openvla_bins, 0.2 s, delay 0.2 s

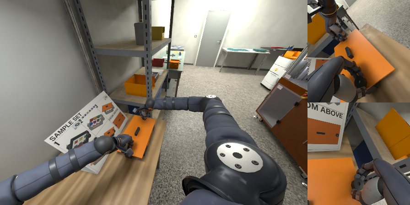R -77 117 798, 0 81 59, -49 -51 71, 25, tips 15 28 124, 23 67 125, 6 69 126, -10 40 59, -21 40 54. L -148 269 589, -1 81 59, -32 55 -77, 25, tips 15 -27 124, 24 -67 125, 6 -67 125, -10 -40 59, -21 -40 54. Base. Head -41 36. Camera 638, 0 -81 -59

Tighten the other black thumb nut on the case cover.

128 128 128 128 170 159 27 128 126 128 128 128 128 128 128 128 128 129 127 128 129 127 128 128 128 128 170 159 26 128 128 128 128 128 128 128 128 128 128 127 127 128 127 127 128 128 128 128 128
